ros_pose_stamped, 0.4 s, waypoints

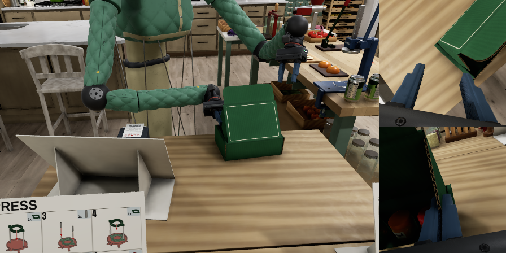R 665 -98 898, 87 -45 -19, -46 -89 -1, 2. L 776 134 1057, 28 -44 -85, -96 -8 -27, 48. Base. Camera 1410 -793 1449, -71 51 -49, 59 81 -2
right_pose: {position: {x: 0.6647, y: -0.0982, z: 0.8976}, orientation: {x: 0.747, y: -0.184, z: 0.621, w: 0.146}}
right_gripper: {position: 0.0022}
left_pose: {position: {x: 0.7763, y: 0.1341, z: 1.0570}, orientation: {x: 0.687, y: -0.674, z: 0.263, w: 0.062}}
left_gripper: {position: 0.0482}
base: {forward: 0.0000, left: 0.0000, turn_left: 0.000}

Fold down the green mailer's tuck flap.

right_pose: {position: {x: 0.6648, y: -0.0975, z: 0.8971}, orientation: {x: 0.749, y: -0.184, z: 0.620, w: 0.144}}
right_gripper: {position: 0.0000}
left_pose: {position: {x: 0.7634, y: 0.0497, z: 1.0827}, orientation: {x: 0.577, y: -0.813, z: 0.069, w: 0.018}}
